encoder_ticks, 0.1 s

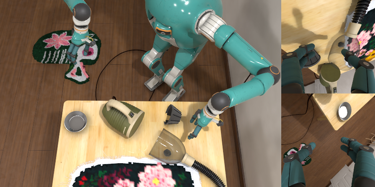R joints 106 55 -46 103 76 -100 56, 577 -111 231, 37 10 -92, 91 16 38, 66, tips 0 -42 146, 12 41 146, -12 41 146. L joints -2 82 43 113 88 -83 -139, 428 480 127, 35 -11 -93, 87 42 27, 70, tips 0 44 145, 12 -43 147, -12 -43 147. Torso joints 369. Camera 878 610 1354, -30 -31 -90, -72 70 0
3250,2678,1528,3219,2911,905,2680,66,0,-42,146,12,41,146,-12,41,146,2022,2980,2534,3338,3055,1106,472,70,0,44,145,12,-43,147,-12,-43,147,369

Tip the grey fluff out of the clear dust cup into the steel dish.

3250,2678,1528,3219,2911,905,2680,66,0,-43,145,12,40,146,-12,41,146,2040,3015,2522,3248,3051,1105,364,72,0,45,145,12,-44,147,-12,-44,147,369
